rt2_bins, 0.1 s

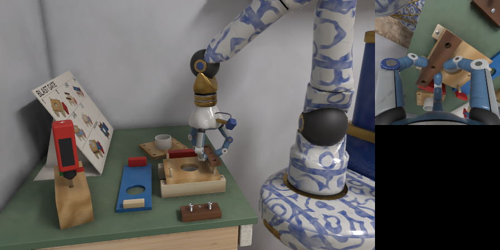R 307 -151 916, -2 1 -100, 97 -25 -2, 29, tips 0 -28 133, 17 11 132, -17 11 132. Base. Camera 640 493 1248, -37 -87 -31, -92 40 -1

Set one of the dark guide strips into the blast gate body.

0 128 128 127 127 128 127 229 128 128 128 128 128 128 128 128 128 128 128 128
